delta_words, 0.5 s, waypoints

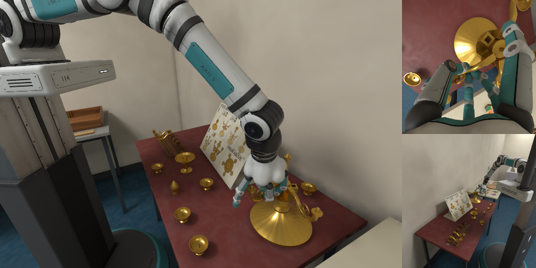R 162 382 441, 17 96 23, 53 11 -84, 7, tips 0 -11 146, 90 -29 145, 7 9 146, -7 9 146, -89 -29 145. Base. Camera 544, -3 40 92, 100 7 0

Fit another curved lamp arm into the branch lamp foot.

R left 1 down 6 open 2t500526481i500500500m493479486r507479486l499500500 B500500500
